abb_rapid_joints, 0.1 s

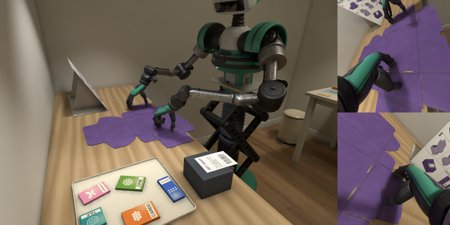R joints 23 35 -25 102 25 -74 28, 520 -226 20, -8 0 -100, 100 1 -8, 84, tips 15 -3 124, 21 96 125, 4 97 125, -12 96 122, -27 94 107. L joints 45 42 -57 98 65 -54 -16, 486 88 17, 1 1 -100, -52 85 0, 59, tips 16 -10 125, 24 -84 125, 6 -84 125, -10 -40 66, -21 -39 59. Torso joints 293. Base. Camera 857 893 475, -40 -83 -39, -90 43 1
T_ROB_R: MoveAbsJ [23.0,34.8,-24.7,102.3,25.1,-74.3,28.0], vmax, fine, tool0;
T_ROB_R: g_MoveTo 84.2;
T_ROB_R: Set_thumb [15.3,-2.6,124.4];
T_ROB_R: Set_index [20.9,96.3,125.3];
T_ROB_R: Set_middle [4.0,96.7,125.1];
T_ROB_R: Set_ring [-12.5,96.5,121.7];
T_ROB_R: Set_little [-27.0,94.4,107.2];
T_ROB_L: MoveAbsJ [45.0,42.5,-57.5,98.3,64.6,-54.0,-16.0], vmax, fine, tool0;
T_ROB_L: g_MoveTo 58.7;
T_ROB_L: Set_thumb [15.6,-10.5,124.7];
T_ROB_L: Set_index [23.6,-84.3,125.3];
T_ROB_L: Set_middle [5.9,-84.1,124.8];
T_ROB_L: Set_ring [-10.0,-39.9,65.9];
T_ROB_L: Set_little [-21.4,-38.9,59.4];
Set_torso [293.4];
Set_base [0.0,0.0,0.0];

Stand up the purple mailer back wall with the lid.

T_ROB_R: MoveAbsJ [23.8,34.7,-24.8,101.9,25.8,-75.3,27.6], vmax, fine, tool0;
T_ROB_R: g_MoveTo 89.3;
T_ROB_R: Set_thumb [15.3,-8.1,123.9];
T_ROB_R: Set_index [20.9,100.3,125.3];
T_ROB_R: Set_middle [3.0,99.2,126.1];
T_ROB_R: Set_ring [-12.5,102.0,121.7];
T_ROB_R: Set_little [-28.0,101.4,104.2];
T_ROB_L: MoveAbsJ [45.1,42.5,-57.2,97.8,65.2,-53.8,-16.5], vmax, fine, tool0;
T_ROB_L: g_MoveTo 52.5;
T_ROB_L: Set_thumb [15.1,-16.0,124.2];
T_ROB_L: Set_index [23.6,-80.8,125.3];
T_ROB_L: Set_middle [5.9,-81.6,124.8];
T_ROB_L: Set_ring [-10.5,-40.1,65.7];
T_ROB_L: Set_little [-21.2,-38.9,59.5];
